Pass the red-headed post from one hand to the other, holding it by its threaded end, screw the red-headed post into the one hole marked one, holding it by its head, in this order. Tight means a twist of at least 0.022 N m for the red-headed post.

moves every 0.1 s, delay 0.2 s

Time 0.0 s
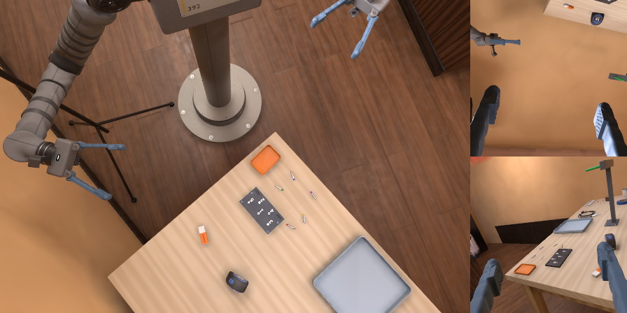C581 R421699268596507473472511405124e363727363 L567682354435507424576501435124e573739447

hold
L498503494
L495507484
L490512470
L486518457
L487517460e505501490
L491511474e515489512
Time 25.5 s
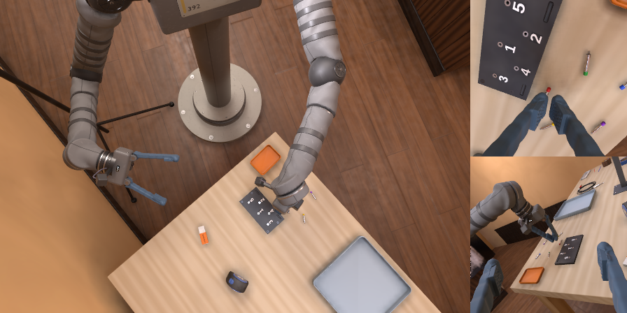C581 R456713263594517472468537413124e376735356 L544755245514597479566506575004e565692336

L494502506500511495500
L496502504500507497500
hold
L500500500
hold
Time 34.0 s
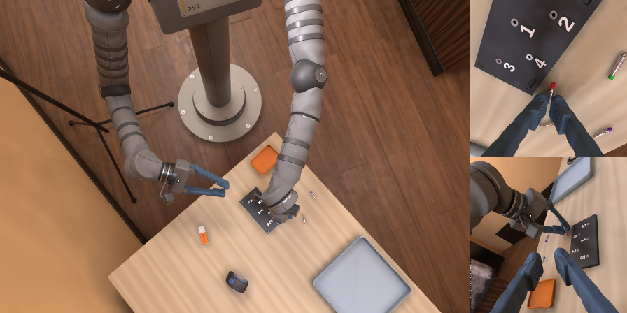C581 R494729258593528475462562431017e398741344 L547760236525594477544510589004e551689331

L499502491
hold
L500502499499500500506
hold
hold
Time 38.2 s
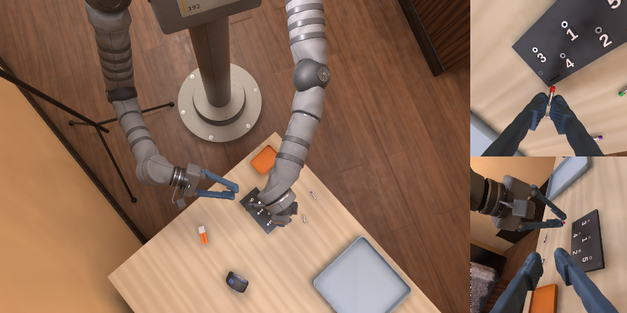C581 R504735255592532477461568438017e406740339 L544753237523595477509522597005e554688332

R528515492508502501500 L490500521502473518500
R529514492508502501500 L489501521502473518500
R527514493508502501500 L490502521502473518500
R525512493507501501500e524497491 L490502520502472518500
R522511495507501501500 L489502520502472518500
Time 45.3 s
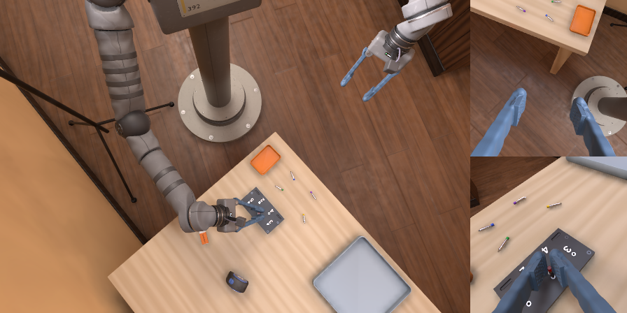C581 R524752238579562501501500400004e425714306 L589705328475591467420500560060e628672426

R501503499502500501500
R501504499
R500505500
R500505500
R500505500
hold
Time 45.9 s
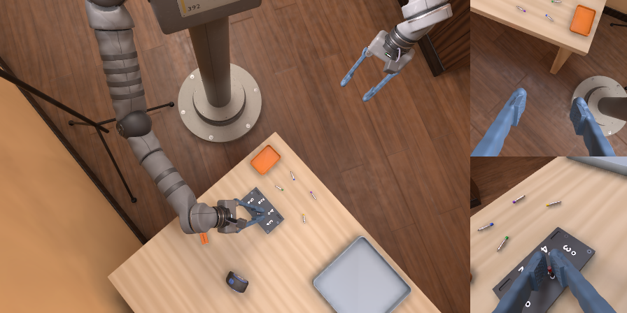C581 R524754238578562502501502400004e426714306 L589705328475591467420500560060e628672426

hold
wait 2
Re492491493
Re486483489
Re483477485
Re485476485
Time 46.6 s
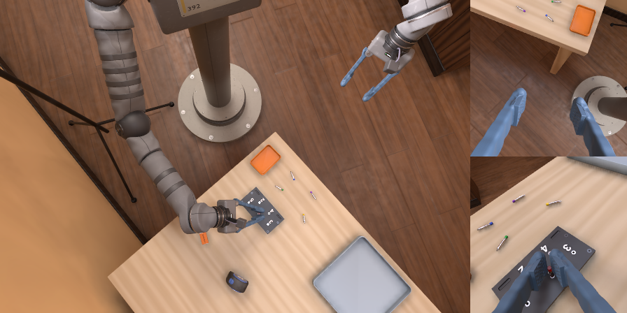C581 R524754238578562502501502400004e423711304 L589705328475591467420500560060e628672426

Re487475486
Re490474486
Re492473487
Re494472487
Re497472488
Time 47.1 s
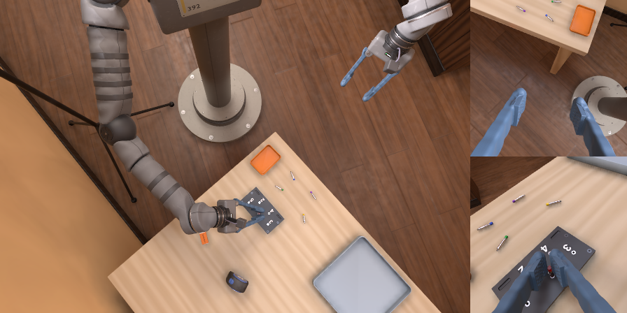C581 R524754238578562502501502400004e418701298 L589705328475591467420500560060e628672426

Re499472488
R501503501e501472489
Re503473490
Re505473491
Re508474492
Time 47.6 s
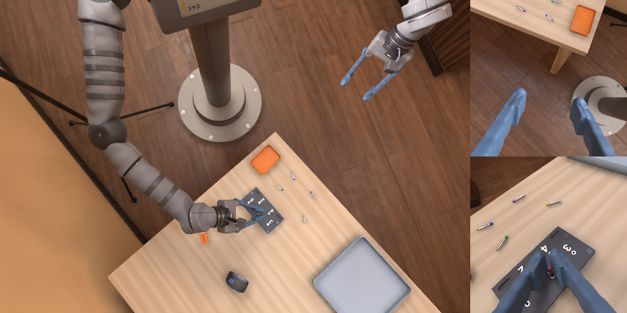C581 R524754238578562502501502400004e416689293 L589705328475591467420500560060e628672426

Re509475492
Re511476493
Re512476494
R500503500e514477495
Re515478496
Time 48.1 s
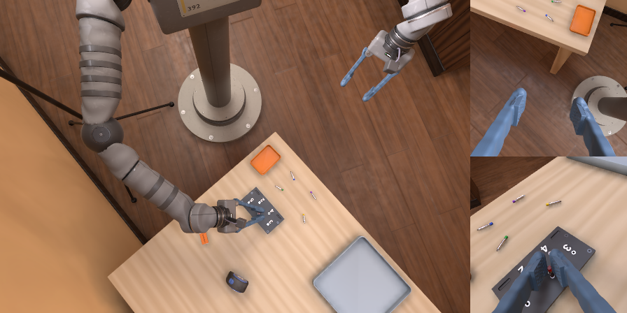C581 R524754238579562502501502400004e419678290 L589705328475591467420500560060e628672426

Re516479496
Re517480497
Re518480498
R500503500500504501500
R500501499500510501500
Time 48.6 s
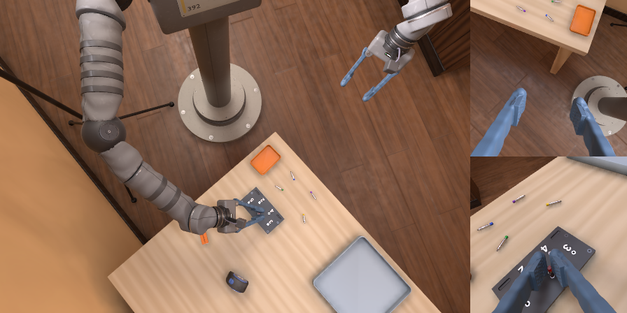C581 R524754238579562502501502400004e425669289 L589705328475591467420500560060e628672426

R500501499500518501500
R500501498500525500500
R500501498500530500500
R500501497501532500500
R499501497501533500500
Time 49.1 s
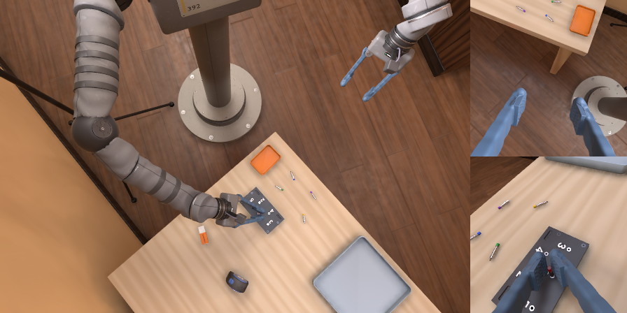C581 R524754237576562481475501403005e420663288 L589705328475591467420500560060e628672426

R499500498501533500500
R499500498500533500500e504510500
R499500498500532500500e510514500
R499500498500532499500e517515500
R498500498500533499500e525515501
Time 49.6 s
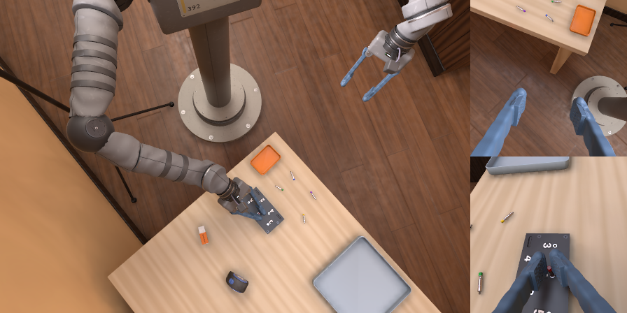C581 R523754236558563448432501426005e420664288 L589705328475591467420500560060e628672426

R498500498500533500500
R498500499500533500500
R498500499500533500500
R498500499500533500500
R498500499500533500500
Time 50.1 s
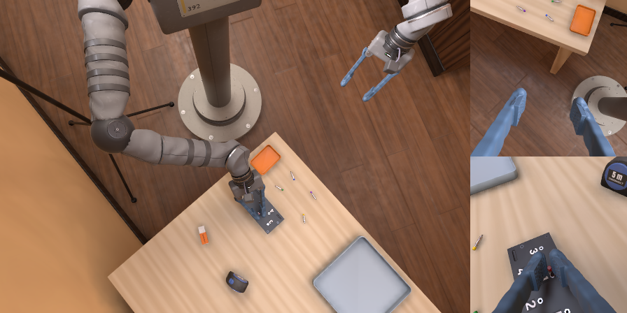C581 R522754236527563427406502466005e433670289 L589705328475591467420500560060e628672426

R498500500500533500500
R498500500499533500500
R498500500499533500500
R498500500499530500500
R499500501500525499500
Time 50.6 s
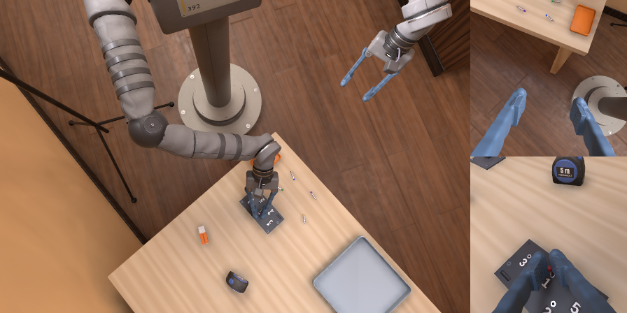C581 R521754236490563423401501514005e452677295 L589705328475591467420500560060e628672426

R499500501500517499500
hold
hold
hold
hold
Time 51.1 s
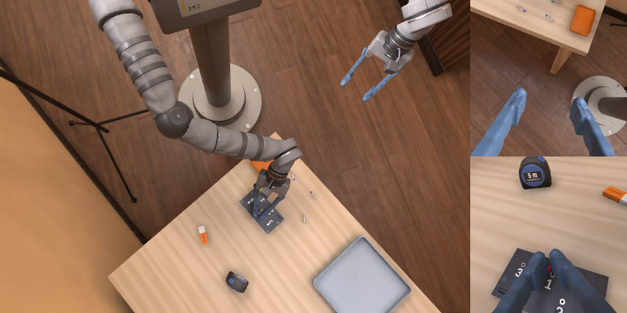C581 R520754236472563427407502537005e463681300 L589705328475591467420500560060e628672426

R501498500
R501497500e501495499
R501496500
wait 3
R501499501500499501512
R501501502500498502500
R501502502
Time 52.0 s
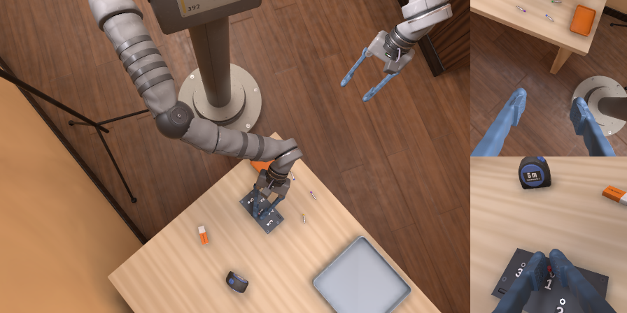C581 R520754236472563428407501537005e463680300 L589705328475591467420500560060e628672426

R501502501500498501500
R501502500500490500500
R501501499500479500500
R501501499500465500500
R502501500500455500500e430477474
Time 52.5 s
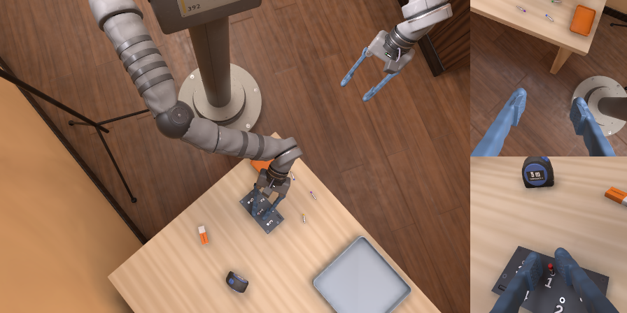C581 R521754236477562425404500529018e459679298 L589705328475591467420500560060e628672426

R503501501500448499500e423473477
R503501502500445499500e424473483
R503501504500443499500e429474490
R503501505500443500500e437480495
R503501505500445500500e451484499
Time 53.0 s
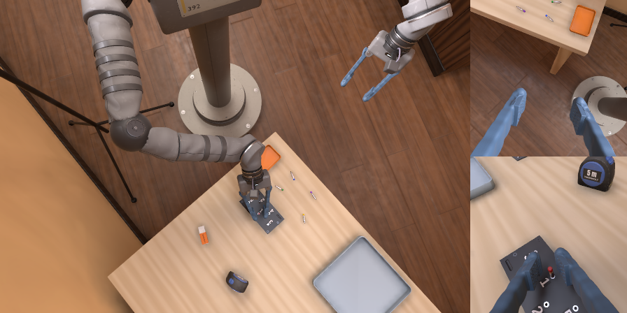C581 R522754235529561427407500463018e430669289 L589705328475591466420500560060e628672426

R502500504501447500500
R501500504501449500500
R499499504501451499500
R498500504501454500500
R498500503501459500500
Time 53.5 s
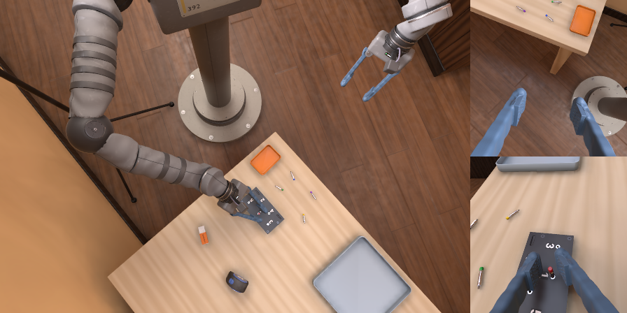C581 R524754237572562468459499409018e418664288 L589705328475591466420500560060e628672426

R498501503500468500482
R498500502500481500500
R499500502
hold
hold
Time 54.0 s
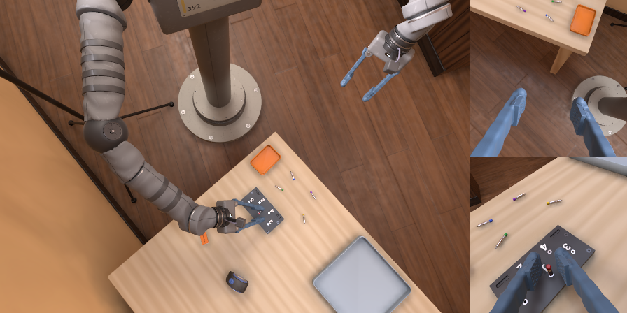C581 R523754238579562505507499400009e426670289 L589705328475591467420500560060e628672426

hold
R500500500501503500500
R500500499501510500500
R500500498500520500500
R500500497500531500500
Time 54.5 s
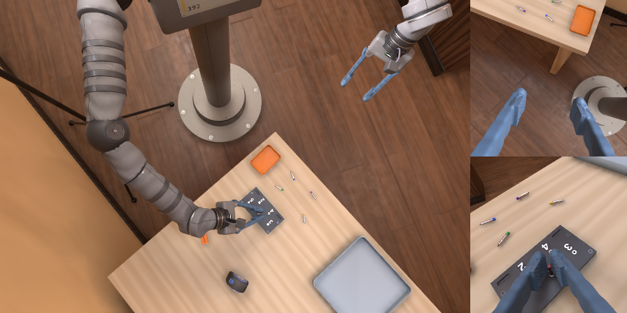C581 R523754238579562503504500400005e425669289 L589705328475591467420500560060e628672426

R500500497500539499500
R500500497500543499500
R499500497500544499500
R499500497500544500500
R498500497500544500500
